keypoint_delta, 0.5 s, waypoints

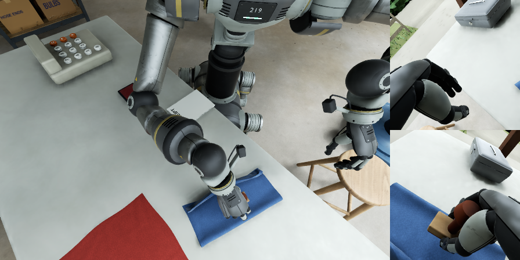R 143 537 81, 23 97 12, 46 0 -89, 25, tips 13 18 104, 20 56 105, 5 56 105, -9 36 47, -18 35 43. L 374 424 171, -7 100 -4, -41 1 91, 22, tips 13 -22 105, 18 -56 105, 4 -57 105, -10 -57 102, -23 -59 92. Camera 595, 4 87 50, 100 -4 0

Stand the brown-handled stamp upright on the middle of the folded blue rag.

R499509501507500485493499511t502518495i499490497m499491496r501499501l501499501 L499500500500499505503499496t500500500i500498500
